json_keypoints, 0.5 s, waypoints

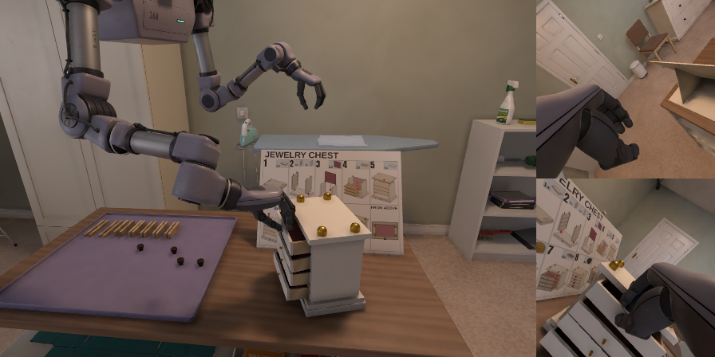R 506 -252 993, 40 23 -89, 64 62 45, 4, tips 16 39 124, 22 60 126, 5 56 126, -11 54 123, -29 51 109. L 447 299 1191, 11 6 -99, -99 8 -10, 25, tips 15 -27 124, 22 -67 125, 5 -66 125, -13 -67 122, -32 -68 110. Base. Camera 693 -829 1329, -33 88 -35, 94 34 -2
{"right": {"points": [458.0, -279.5, 1099.1, 498.6, -259.0, 987.4, 513.8, -244.2, 998.2], "thumb": [16.5, 39.1, 123.7], "index": [21.5, 59.7, 126.2], "middle": [5.0, 56.1, 126.3], "ring": [-11.3, 53.6, 122.6], "little": [-28.8, 50.5, 109.1]}, "left": {"points": [434.4, 291.7, 1310.2, 424.9, 301.2, 1188.9, 469.2, 297.7, 1193.4], "thumb": [15.4, -26.9, 124.2], "index": [22.2, -66.8, 125.2], "middle": [5.0, -66.4, 125.2], "ring": [-12.5, -66.6, 121.9], "little": [-32.4, -67.7, 109.7]}, "base": [0.0, 0.0, 0.000]}

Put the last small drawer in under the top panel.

{"right": {"points": [458.1, -279.7, 1099.4, 493.1, -264.1, 984.0, 517.9, -240.1, 1001.2], "thumb": [15.5, 30.1, 123.6], "index": [22.6, 65.9, 125.0], "middle": [5.0, 63.5, 125.2], "ring": [-12.4, 61.1, 121.6], "little": [-31.1, 58.9, 109.1]}, "left": {"points": [434.0, 291.8, 1310.1, 424.0, 301.3, 1188.7, 469.2, 297.8, 1193.3], "thumb": [15.3, -27.0, 124.2], "index": [22.4, -67.1, 125.8], "middle": [5.0, -66.2, 124.9], "ring": [-12.8, -66.6, 121.9], "little": [-32.4, -67.8, 109.7]}, "base": [0.1, -0.7, 0.000]}
